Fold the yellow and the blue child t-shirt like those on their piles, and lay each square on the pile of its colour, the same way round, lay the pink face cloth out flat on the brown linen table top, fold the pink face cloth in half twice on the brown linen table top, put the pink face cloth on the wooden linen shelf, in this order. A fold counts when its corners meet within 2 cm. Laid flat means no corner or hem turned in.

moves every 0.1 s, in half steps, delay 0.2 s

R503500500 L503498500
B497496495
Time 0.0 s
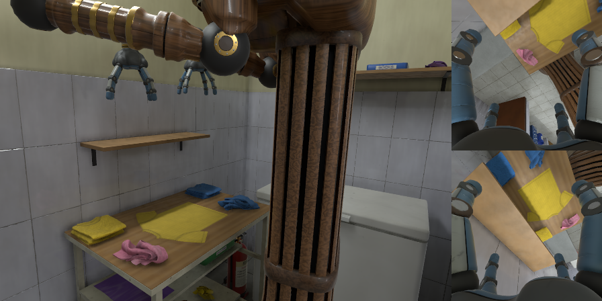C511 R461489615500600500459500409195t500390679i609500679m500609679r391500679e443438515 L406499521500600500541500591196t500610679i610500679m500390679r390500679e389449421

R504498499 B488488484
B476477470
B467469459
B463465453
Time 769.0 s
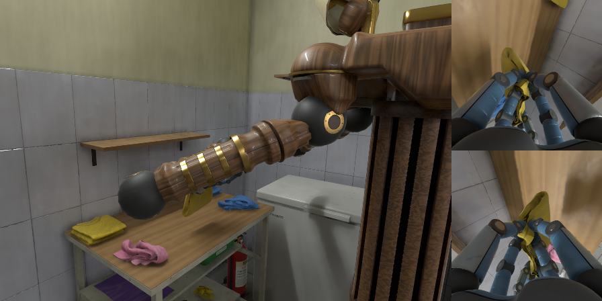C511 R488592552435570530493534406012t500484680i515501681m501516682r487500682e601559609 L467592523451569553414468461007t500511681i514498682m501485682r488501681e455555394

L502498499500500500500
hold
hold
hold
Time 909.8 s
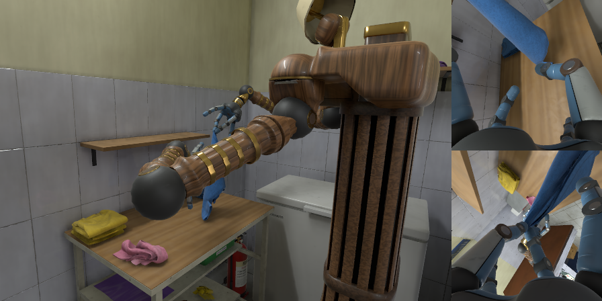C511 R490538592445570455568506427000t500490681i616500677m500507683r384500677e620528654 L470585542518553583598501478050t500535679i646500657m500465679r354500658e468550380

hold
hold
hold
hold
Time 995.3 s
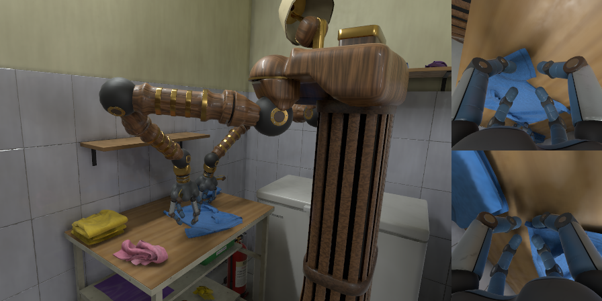C511 R470646629481593533467525409033t500474679i526500679m500526679r473500679e552516651 L461631531508599512427514433060t500540679i540500679m500460679r460500679e426501443

Rt500504500i494500500m500495500r505500500
R502500496t500504500i494500500m500495500r505500500
R502500496t500504500i494500499m500495500r505500500
R502498496t500505500i494500499m500495500r505500500
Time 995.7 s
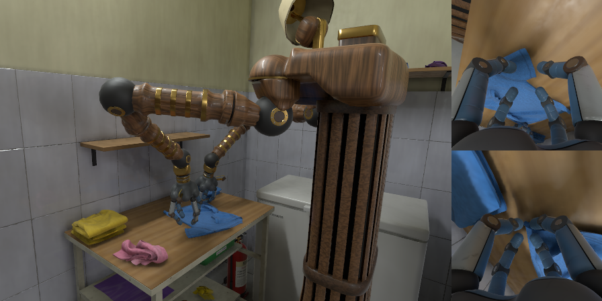C511 R470646628481593533467525409023t500479679i520500679m500521679r479500679e551516650 L461631531508599512427514433060t500540679i540500679m500460679r460500679e426501443

R502498496t500505500i494500500m500495500r505500500
R502500496t500505500i495500500m500495500r505500500
R503500498t500505500i495500500m500495500r506500500
R503498498t500505500i494500500m501494500r506500500
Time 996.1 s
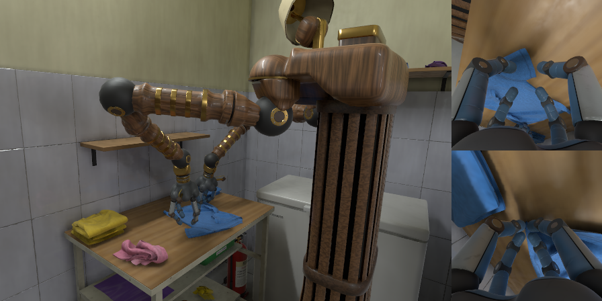C511 R470646627481593533467525409012t500484679i514500679m500516679r484500679e551516650 L461631531508599512427514433060t500540679i540500679m500460679r460500679e426501443

Rt500505500i494501499m501494499r506500499
Rt500506500i491501501m501492499r507500500
R502498499t500507499i490501499m501490500r509500501
R502496499t500509499r510500500
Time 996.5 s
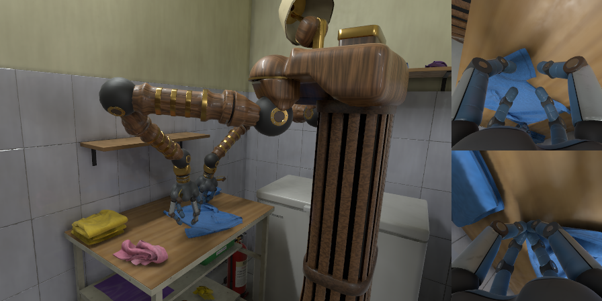C511 R470646626481593533467525409006t500488680i512499681m499513681r488500680e551516650 L461631531508599512427514433060t500540679i540500679m500460679r461500679e426501443

R504500499t500511498i492501496m501488497r510500497
Rt500511494i486501494m501485494r514500494
Rt500514491i481500490m501479490r520500490
Rt500516490i478500489m501476488r522500489
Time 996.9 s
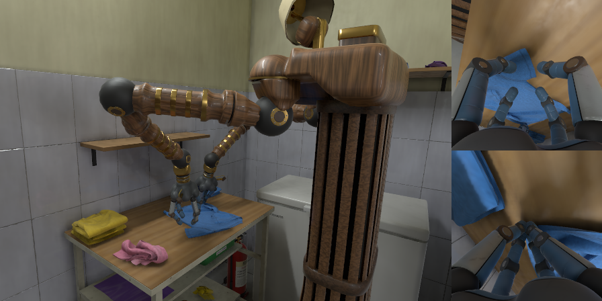C511 R470646626481593533467526409003t500489684i509500683m499512684r490500684e551516650 L461631531508599512427514433060t500540679i540500679m500460679r461500679e426501443

Rt500515492i480500490m501479490r520501490
Rt500514493i481500491m501481491r518501491
Rt500511494i486500493m501486493r514501493
hold
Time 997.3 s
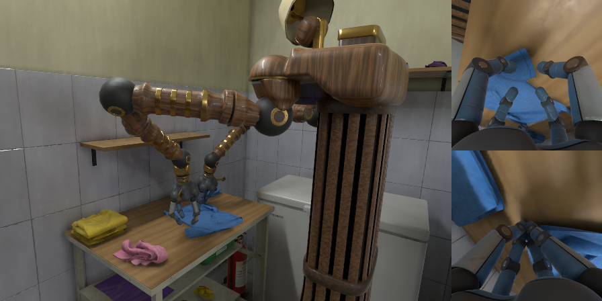C511 R470646626481593533467525409002t500488683i509500683m499510684r490499684e551516650 L461631531508599512427514433060t500540679i540500679m500460679r460500679e426501443

Rt500512493i485501493m501485493
Rt500513493i484500492m501483492r516501493
Rt500515493i482500491m501481491r518501492
R500494500t500515492i480500490m501480490r519501491
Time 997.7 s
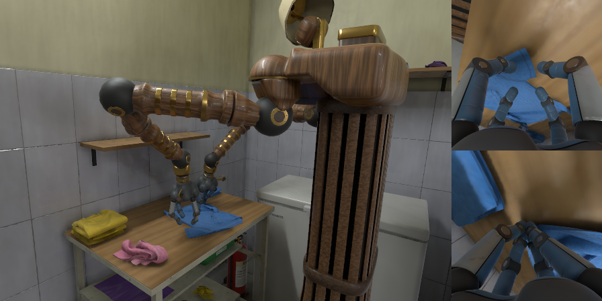C511 R470646626481593533467525409003t500488682i509500683m499511684r491499683e551516650 L461631531508599512427514433060t500540679i540500679m500460679r460500679e426501443

R498486497t500513494i485501493m501484493r515501493
R496480495t500512494i486500494m501486494r514501494
R496476495
R495476497i485500493m501485493r515501493
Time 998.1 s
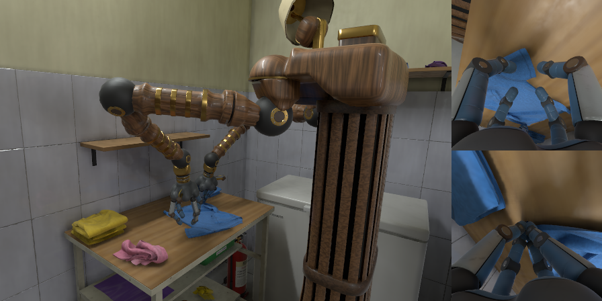C511 R470644626481593533467525409003t500488683i509500683m499511684r490499684e551514650 L461631531508599512427514433060t500540679i540500679m500460679r460500679e426501443

R495478497t500513493i484500492m501483492r516501492
Rt500514492i482500491m501481491r517501491
R500496500t500515492i481500490m501480490r519501490
Rt500515492i479500490m501479490r521501490
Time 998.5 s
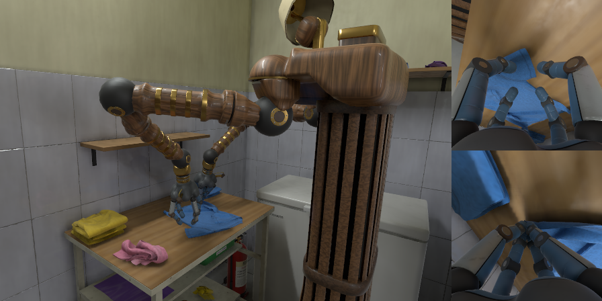C511 R468639625481593533467526409002t500489682i509500684m499511684r490499684e551512650 L461631531508599512427514433060t500540679i540500679m500460679r460500679e426501443

Rt500516492i478500489m501478489r522501489
hold
Rt500516491m501478489r522501489
hold
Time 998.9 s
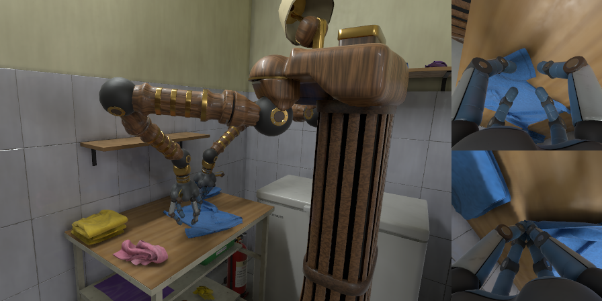C511 R468640625481593533467525409002t500489682i509500683m499510684r490499684e551512650 L461631531508599512427514433060t500540679i540500679m500460679r460500679e426501443

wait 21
R502496499
R498494497502498499500e489496493
R492490496503496498500e480490488
R489488496505494496500
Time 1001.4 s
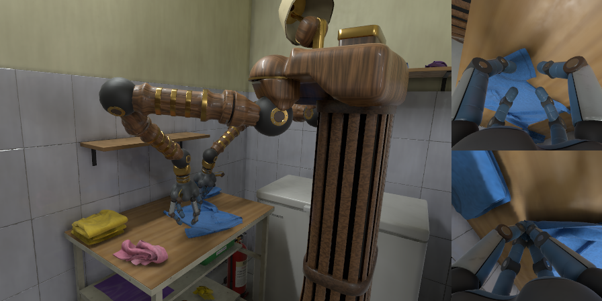C511 R468639625481593533468526409002t500489682i509500683m499510684r491499683e550511650 L461631531508599512427514433060t500540679i540500679m500460679r460500679e426501443

R486484496505494496500
R485486494505492496500
R482486494506492495500
R484488492508492494500
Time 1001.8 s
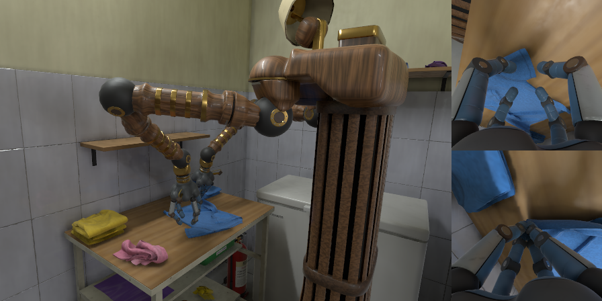C511 R465636624482592535474530408002t500489682i509500683m499510684r491499683e546509647 L461631531508599512427514433060t500540679i540500679m500460679r461500679e426501443

R484490492508492494500
R484494490508490494500
R485496491508490494500
R484498490507490492500
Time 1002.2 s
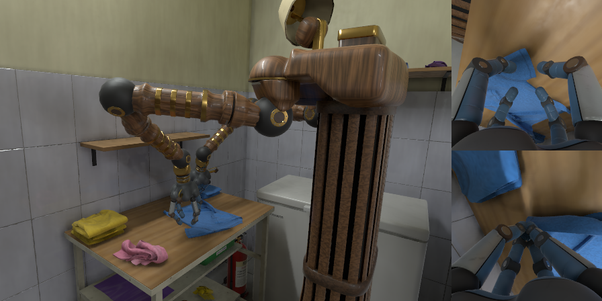C511 R461635623484591539481536409002t500489682i509500683m499510684r491499683e540507643 L461631531508599512427514433060t500540679i540500679m500460679r460500679e426501443

R486500488507492492500
R486502488509492493500
R487504490509490493500
R487506487507490492500
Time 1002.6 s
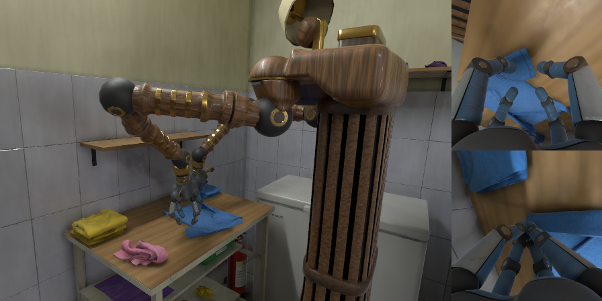C511 R457635621487589543490542410002t500489682i509500683m499510684r491499683e534508638 L461631531508599512427514433060t500540679i540500679m500460679r461500679e426501443

R487506487507492492500e474524477
R489506489509492493500e477532480
R487508487509492493500e478534479
R489512486508494494500
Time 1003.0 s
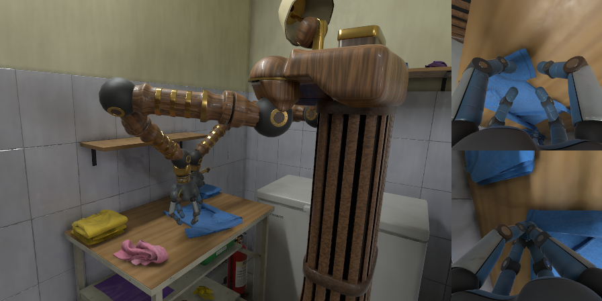C511 R454637618489587548499548412002t500489682i509500683m499510684r491499683e529512633 L461631531508599512427514433060t500540679i540500679m500460679r460500679e426501442

R489516486505494493500
R487516487505494493500
R490520487506494495500 L503500500
R493520488506496495500
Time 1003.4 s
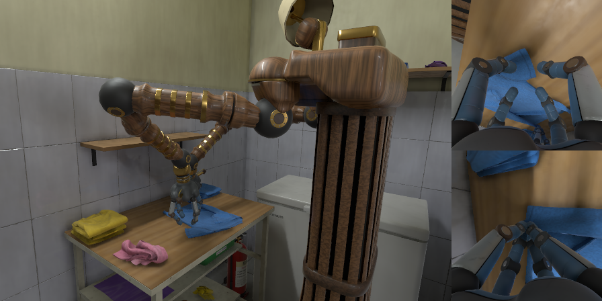C511 R450640615492585551506552415002t500489682i509500683m499510684r491499683e524516628 L461631531508599512427514433060t500540679i540500679m500460679r460500679e426501442

R495516491505496496500e489532483
R499508496
R502502499
R503498500500500500500
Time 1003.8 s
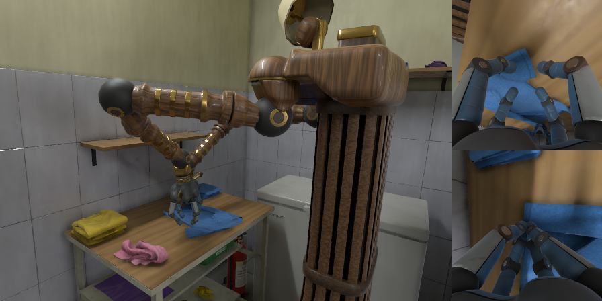C511 R449644613493584554510555417002t500489682i509500683m499510684r491499683e521521624 L461631531508599512427514433060t500540679i540500679m500460679r460500679e426501443

hold
R502498499
hold
hold
hold
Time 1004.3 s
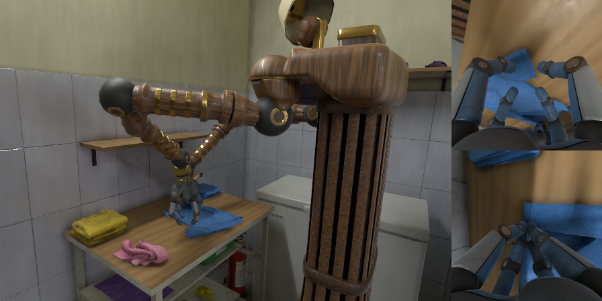C511 R449644613493584554510555417002t500489682i509500683m499510684r491499683e521521624 L461632531508599512427514433060t500540679i540500679m500460679r460500679e426501443

R502498499
R499496498t500509494i487500493m501486493r513501493
R498496497t500494498i503500496m501502496r497501496
R498496494t500489497i508500494m501507494r492501494
R498496494t500488499i508501494m500515496r485502496
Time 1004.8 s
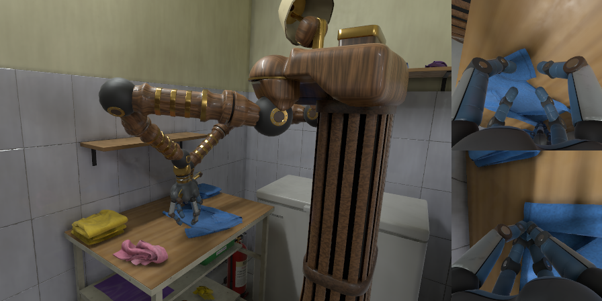C511 R448643613493584554510555417004t500487682i510499683m500510684r490498684e521521624 L461632531508599512427514433060t500540679i540500679m500460679r460500679e426501443

R499496496t500490500i514501499m500517500r482502501
R499496496t500496499i511501501m500510500r489501501
R499496496
R499496496i503500500
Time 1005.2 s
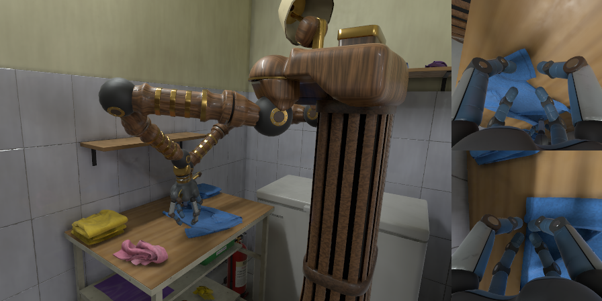C511 R447643611493584554510555417031t500475680i522500679m500525680r475500681e520521623 L461632531508599512427514433060t500540679i540500679m500460679r461500679e426501443

R499496496
R498496497
R499496498
hold
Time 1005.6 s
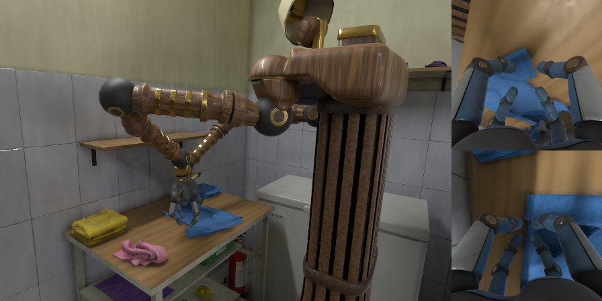C511 R446642610493584554510555417030t500475679i525500679m500524679r475500679e519521622 L461632531508599512427514433060t500540679i540500679m500460679r461500679e426501443

R503498500
hold
hold
L503498500
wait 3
R500490497497500502500t500494500i506500500m500506500r495500499 L505498496498496504500t500495500i495500500m500505500r505500500
R497484492495498504500t500493500i507500500m500507500r493500499 L506498495498492507500
R491478489495496504500r494500500 L508498494496492508500t500495500i495500500m500505500r505500500
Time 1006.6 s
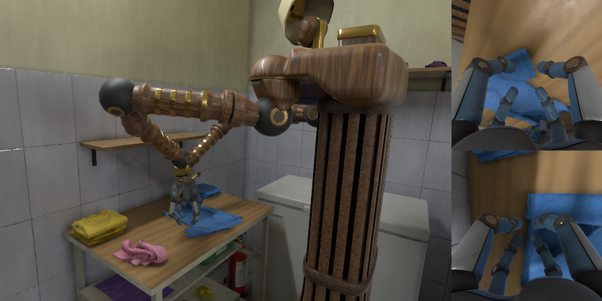C511 R446642610493584553510554416031t500474679i526500679m500525679r474500679e520521623 L461631530507599511428513432059t500539679i539500679m500461679r461500679e426501443

R489476486494496505500 L509500493496490508500t500498500i498500500m500502500r502500500e499502518
R488478484492498506500 L508500491495488509500t500497499i495500498m500505498r505500498e498498520
R488482482492498506500 L508500491496486511500t500498500i498500500m500502500r503500500
R485488478492496506500 L509498493496486511500t500498499i497500499m500503499r503500499
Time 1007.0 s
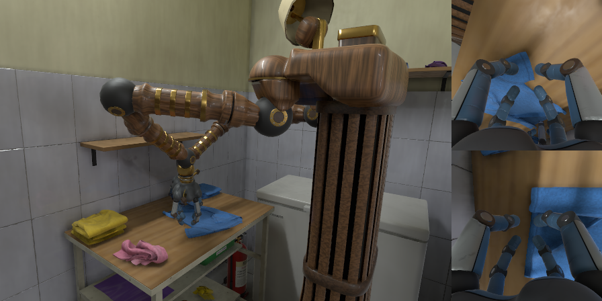C511 R443637607488586549510550414043t500469679i532500679m500531679r469500679e521518624 L462632528500600509433507426049t500534679i534500679m500466679r466500679e426501446

R483496478492496506500e496498495 L511500491494486512500t500496499i494500498m500506498r506500498
R483498478492496506500e496504495 L508500491496484514500t500499500i499500500m500501500r501500500
R481498476492496506500e496510495 L508500494496484514500t500498500i496500499m500504499r504500499
R480498475492496506500 L508502494494484512500t500501501i502500501m500498501r498500501
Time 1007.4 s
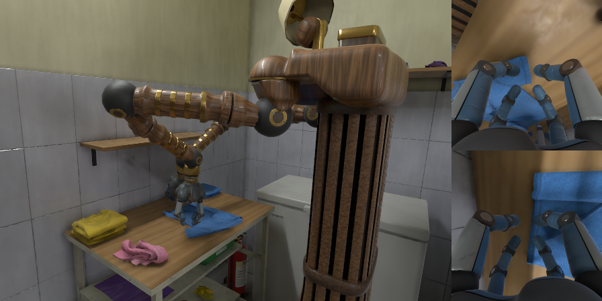C511 R438636602483588544510546412043t500468679i532500679m500531679r469500679e521518624 L463632526490599505442499419040t500530678i529500677m500471677r471500677e425503449

R479498473491496507500 L508502494493484513500t500501501i502500501m500498501r497500501
R479498473491498507500 L509502495493484513500
R480500475492498506500 L508502497496484514500i502500501m500498501r498500501
R478500472492496506500 L506504498496486514500
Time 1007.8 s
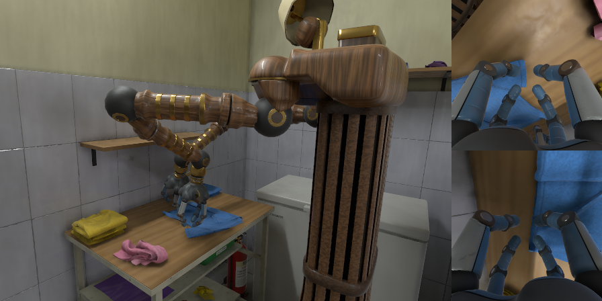C511 R433636596478590538510541409043t500468679i532500679m500531679r469500679e520519624 L463632525481598499453490412043t500531679i531500678m500469678r469500678e425507456

R478500472492496506500e490512487 L506504498494486512500
R480500475494496505500e490510487 L504504499494486512500
R483502475494496505500e495512491 L504504499494486512500
R484502477494498505500e495512491 L506504501496488511500
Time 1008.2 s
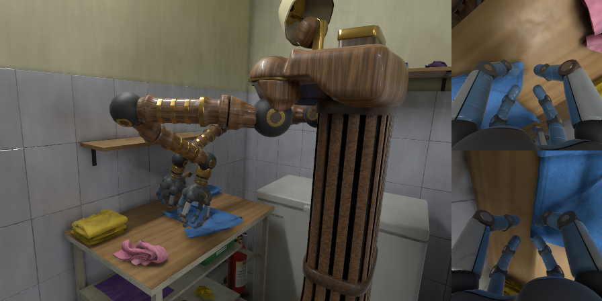C511 R428637590474591532511536408043t500468679i532500679m500531679r469500679e519521622 L464633524472596493464483408044t500532679i532500679m500469679r468500679e425511463

R483500478495498507500 L506508501496490508500
R484502480495498507500 L503516500
R488500484495498504500 L500520500498498501500
R495500491497498502500 L502514499
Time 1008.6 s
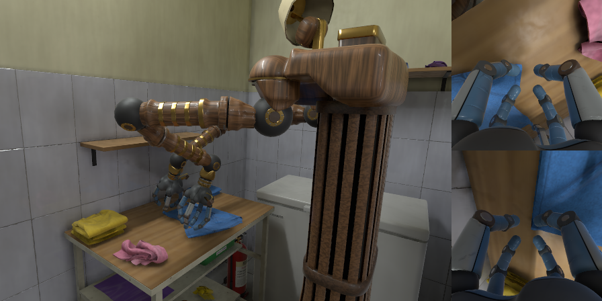C511 R423637585470591528512533406043t500468679i532500679m500531679r469500679e518523620 L464636524468594488472479406044t500532679i532500679m500469679r468500679e426515469

R500498497 L504504499
hold
hold
hold
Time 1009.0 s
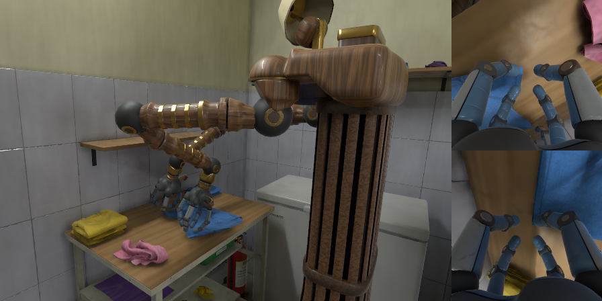C511 R422638583469591527512532406043t500468679i532500679m500531679r469500679e518524620 L464638524468594488472478406044t500532679i532500679m500469679r468500679e426517469

hold
R503504500 L501504502
R503510500 L501512502
R501516502 L503516500e502508509
R502518503 L503518500501500502500
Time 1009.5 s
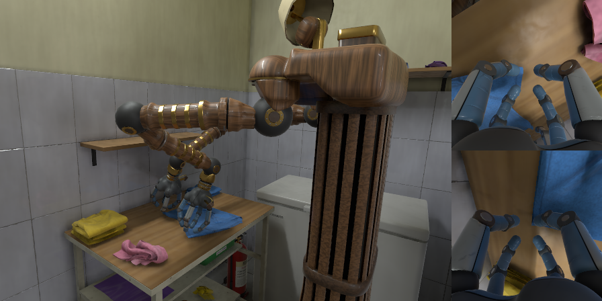C511 R422639583469591527512532406043t500468679i532500679m500531679r469500679e518525620 L464639524468594488472478406044t500532679i532500679m500469679r468500679e426518469

R502520503 L503520500
R502518503 L504520502
R501516502 L501516502
R502512503 L501512502
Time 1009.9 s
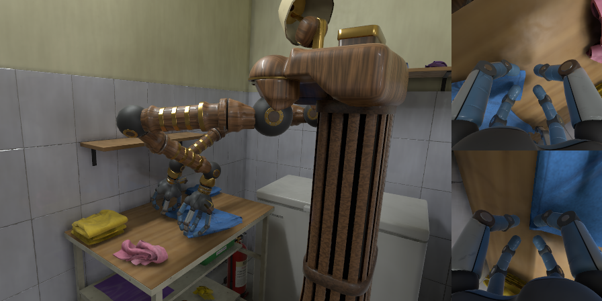C511 R422643584469591527512532406043t500468679i532500679m500531679r469500679e518528619 L464644524467594488472479406044t500532679i532500679m500469679r468500679e426521471

R504506502 L503506500
R503500500
hold
hold
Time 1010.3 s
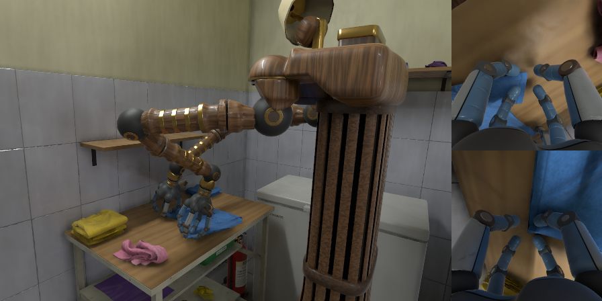C511 R422645584469591527512532406043t500468679i532500679m500531679r469500679e518529618 L464646524467594489472479406044t500532679i532500679m500469679r468500679e426522471

hold
hold
L503500500
hold
L504498502
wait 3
Rt500505500i495500500m500495500r505500500 L503500500t500495500i496500500m500504500r505500500
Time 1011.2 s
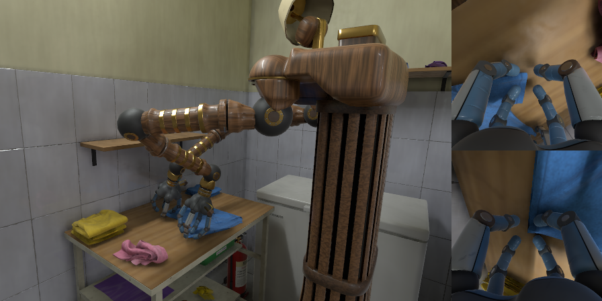C511 R422645584469591527512532406043t500468679i532500679m500531679r469500679e518529618 L464646524467594489472479406044t500532679i532500679m500469679r468500679e426522471

R506500501 L504500502
R507500499m500495500r505500500 L505500503t500495500i495500500m500504500r505500500
R507500499t500505500i495500500m500495500r505500500 Lt500495500i495500500m500505500r505500500
R507498499i495500500m500495500r505500500 L505498503t500495500i495500500r505500500
R507498499t500504500i495500500m500495500r505500500 L505500503t500495500i495500500m500505500r505500500
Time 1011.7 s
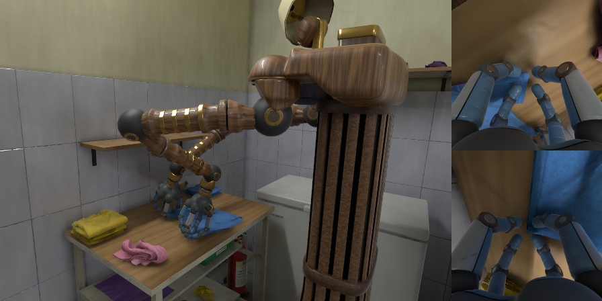C511 R423646584469591527512532406033t500474679i527500679m500526679r474500679e518529619 L464646525467594488472479406033t500526679i527500679m500473679r473500679e427523472

Rt500505500i495500500m500495500r506500500 L505500503t500495500i495500500m500505500r506500500
R506500501i495500500m500495500r506500500 Lt500495500i495500500m500505500r506500500
R507500499t500505500i495500500m500495500r506500500 L504498502t500495500i495500500m500505500r506500500
Rt500505500i495500500m500494500r506500500 L505500503t500494500i495500500m500505500r506500500
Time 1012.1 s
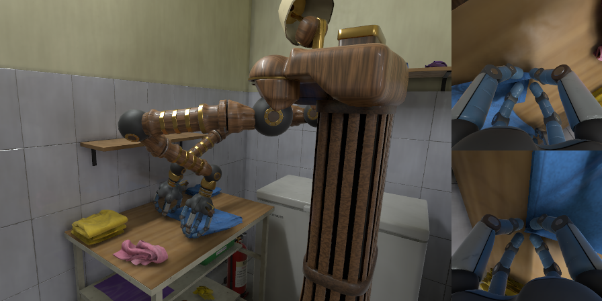C511 R423646584469591527512532406021t500480679i521500679m500520679r480500679e518529619 L465646526467594489472479406022t500519679i521500679m500478679r480500679e427523472

R504500499t500505500i494500500m500494500r506500500 L505500503t500494500i494500500m500505500r506500500
R506500498t500505500i494500499m500494499r506500499 L505500503t500494500i494500500m500505500r506500500
R507498499t500505500i494500499m500494499r507500499e493498495 L505498503t500494499i494500499m500506499r507500499
R506498501t500505500i494500499m500494499r506500499 Lt500494499i494500499m500506499r507500499
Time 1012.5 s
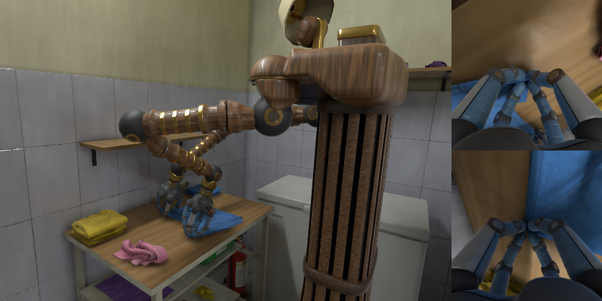C511 R424646584469591527512532406009t500486679i515500679m500514679r487500680e518530619 L465646526467594489472479406009t500512679i515500679m500484679r486500680e427524473

R504496499t500505500m500494500r506500500 Lt500494500i494500500m500506500r508500500
Rt500506499i493501499m500493499r508500501 L503496500t500494499i493500499r508500500
Rt500507499i492501499m501490500r509500500 Lt500492500i491500500m500508499r510501499
R503498500t500509499i490501500m501489499r510500498 Li489500499m501511500
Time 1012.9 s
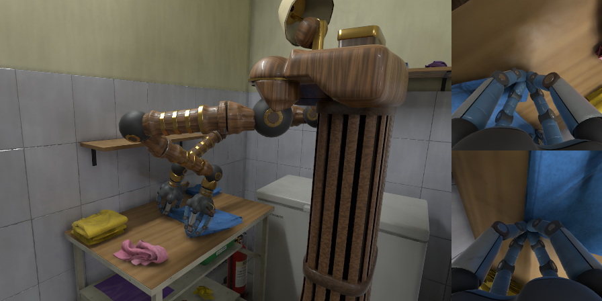C511 R425646584469591527512532406005t500489681i514499681m499513682r489500682e518528619 L466646526467594489472479406004t500510681i513500681m499486681r489499683e427524473

Rt500510499i488501499 L503498500i488500497m501512498r510501496
Rt500510497i488502495m501489495r512500495 Lt500491496i490500496m501512496
Rt500511493i483502492m501483492r518499492 Lt500486494i484499493m501515491r515501493
Rt500515491i478502489m501477489r524500488 Lt500482492i479498490m501518489r520500490
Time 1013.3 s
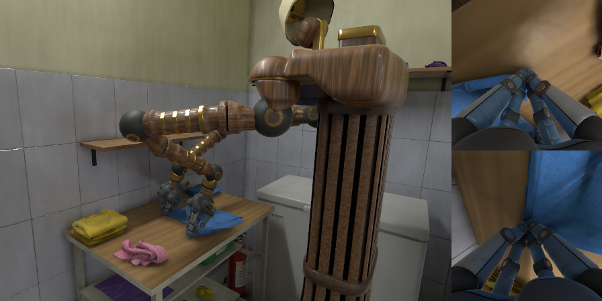C511 R425646584469591527512532406001t500490684i512498685m499511684r488500684e518528619 L466646526467594489472479406002t500511684i512502684m499489684r490500684e427524473

Rt500516491i477503489m501477489r524500488 Lt500481491i477498488m501520487r522500489
hold
hold
R503496498 L506496501499502498500
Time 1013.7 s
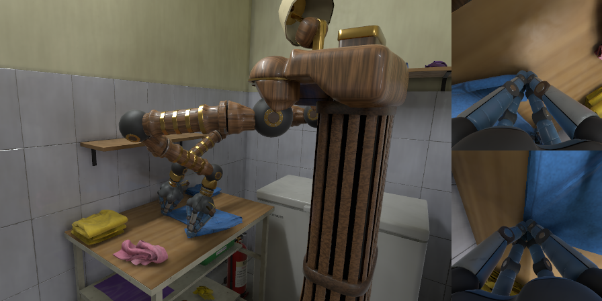C511 R425646584469591527512532406000t500490683i512497684m499510684r490500684e518528619 L466646526467594489472479406003t500508683i510499684m499486684r491498683e427524473

R503494498 L508490501500504497500
R503492498t500514493i479502490m501479490r521500490 L510486503499506496500t500485493i481501491m501521489r519502491
R503490498t500511494i483502492m501484492r517500492 L512484503499506496500t500484492i480501490m501522488r520502490e500484503
R505488496i485502493m501485493r515500493 L515482503499506496500t500483492i479501490m501523488r521502490e498478504
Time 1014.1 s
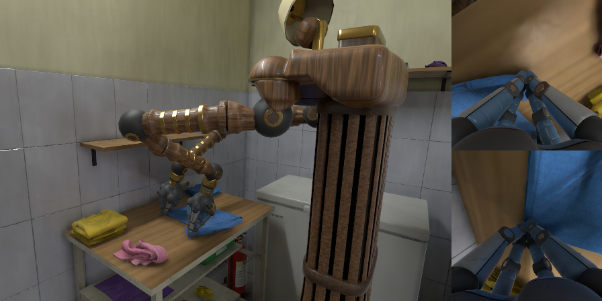C511 R425645583469591527512532406000t500490683i512498684m499510684r490500684e518528619 L467644527469594489469479407003t500508683i510499684m499486684r491498683e427522473

R503488495i485502493 L514480504499508496500e500482503
R502488496502500499500 L512480503499508496500
R503490498 L512482503498508494500
R503490498t500510495 L511486501499506496500i478500489
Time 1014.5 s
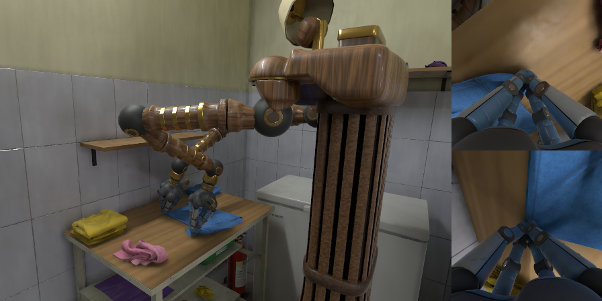C511 R425643582469591527512532406002t500491682i512499684m499512685r490501684e518527619 L469640527471595490463480409003t500508683i511500684m499486684r491498683e426518473

R503492498 L510488503499504496500
hold
hold
hold
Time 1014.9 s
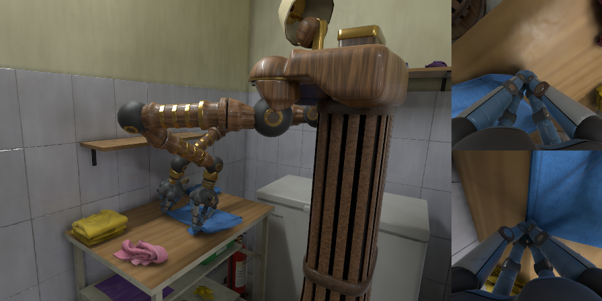C511 R425642582470591527512532406002t500491682i512499684m499512685r490501684e518526619 L471638528474596491460480411003t500508683i511500684m499486684r491498683e426516473

hold
L503498500
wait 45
R505494503498500501500 L508492507500506500500
R507492505 L513486513502510499500
R508490507497500502500 L515482516502512499500
R507490505497500502500 L516480518500514500500
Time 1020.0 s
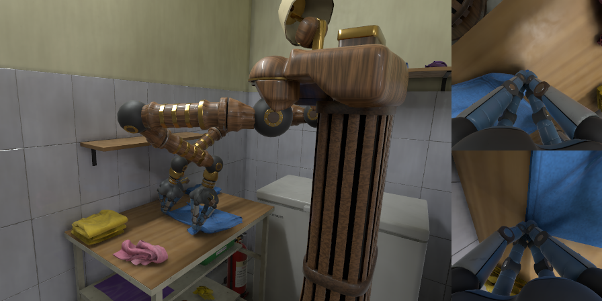C511 R425641582469591527512532406002t500491682i512499684m499512685r490501684e518525620 L472637529474596491457481412003t500508683i511500684m499486684r491498683e426515473

R506488508497500502500 L516478520500516500500
R509490508497500502500 L516480520500518500500
R509490508497500502500 L519480521500518497500e505480519
R509490508497500502500 L520480522500518497500e505480519
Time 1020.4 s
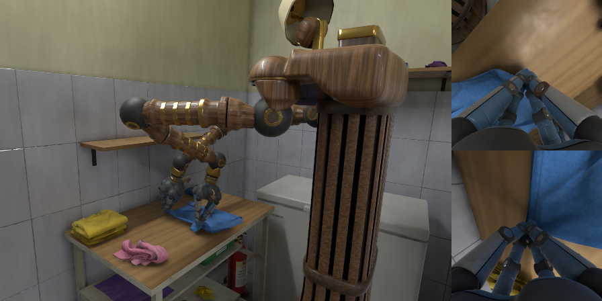C511 R426639584468591525512530405002t500491682i512499684m499512685r490501684e521524624 L475633533474596495447481417003t500508683i511500684m499486684r491498683e427512477

R509488511495500504500 L520482522502520499500e506484521
R509490511 L520484525502522499500
R509490511497500502500 L520488525499522498500
R511494511495500504500 L521494524497522500500
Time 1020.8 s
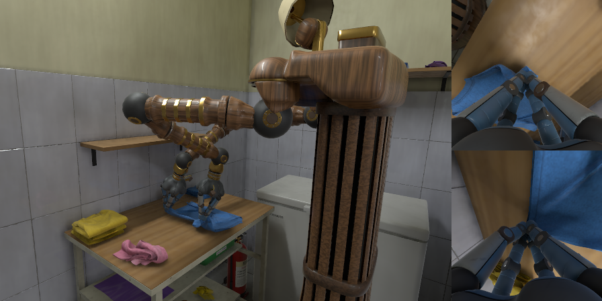C511 R427637586466591522511528405002t500491682i512499684m499512685r490501684e524523627 L478629538475597499435483426003t500508683i511500684m499486684r491498683e428508482

R510492513494500505500 L520494525497522500500
R511494514494500502500 L520494525497522500500
R513494513494500502500 L523494525496524501500
R511494514495500504500 L523496525496524501500
